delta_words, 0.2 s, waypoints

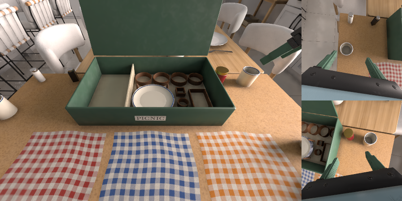R 375 193 350, -18 90 39, 91 0 42, 81. L -533 209 244, 10 88 46, 98 -2 -18, 88. Base. Head 0 48. Camera 392, 0 74 67, 100 0 0

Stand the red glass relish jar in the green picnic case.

R left 6 down 6 away 11 cw 2 close 3 L right 0 tipaway 0 B500500500
